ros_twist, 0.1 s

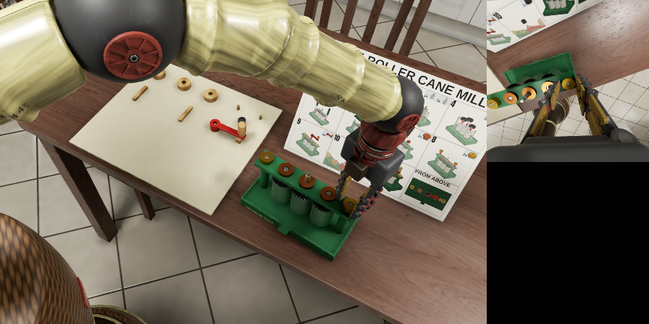R 748 -88 161, 0 0 -100, 25 -97 0, 36. Camera 356 -373 898, 26 51 -82, 90 -44 1

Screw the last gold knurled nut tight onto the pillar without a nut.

twist: {linear: {x: -0.003, y: 0.002, z: 0.003}, angular: {x: 0.00, y: -0.01, z: 1.94}}
gripper: {position: 0.036}
